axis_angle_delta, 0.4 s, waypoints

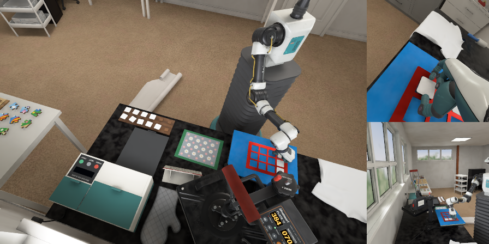R 541 -209 106, -11 2 -99, 60 80 -5, 22, tips 17 21 107, 17 71 108, 6 45 64, -10 42 57, -22 41 52. Base. Camera 775 -948 1124, -52 22 -83, 33 94 4

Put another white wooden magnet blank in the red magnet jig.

position: -0.1 0.1 -0.3; rotation: 0.99 0.12 0.01 4.3; gripper: 1.9; thumb: 0.0 0.1 0.0; index: 0.0 -0.1 0.0; middle: 0.0 0.0 0.0; ring: 0.0 -0.1 0.0; little: 0.1 0.0 0.1
base: 0.0 0.0 0.0
